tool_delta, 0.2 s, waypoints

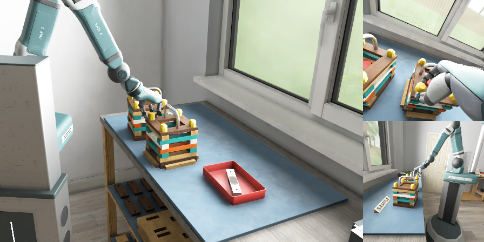R -99 540 1354, -3 95 31, 99 -1 13, 13, tips 14 27 124, 16 67 125, 6 43 68. Base. Camera 714, 1 38 92, 100 -3 0

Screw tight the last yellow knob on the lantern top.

R501501499505480474501t500499500i500500500m500500500 B500500500
